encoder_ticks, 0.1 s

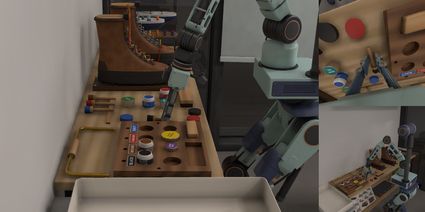R joints -29 32 5 116 -29 22 60, 466 237 24, 26 0 -97, 2 100 0, 22. Torso joints 330. Base. Camera 536 1825 687, -3 -93 -37, -100 3 1
1714,2412,2100,3369,1713,2298,2734,22,330,0,0,2048

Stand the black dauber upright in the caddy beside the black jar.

1722,2415,2108,3361,1718,2309,2725,22,330,0,0,2048
